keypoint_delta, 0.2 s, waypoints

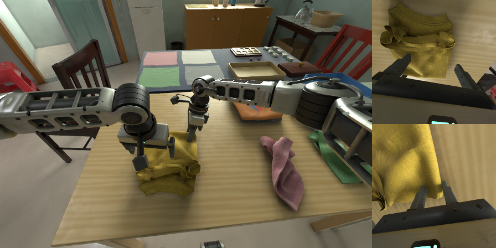R 14 455 382, -21 97 -14, 0 14 99, 39. L -102 377 253, -2 99 17, -100 -3 8, 110. Base. Head -6 46. Camera 1234, 0 72 70, 100 0 0

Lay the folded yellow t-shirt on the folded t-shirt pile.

R501501499500500504500500484 L500500500 B500500500
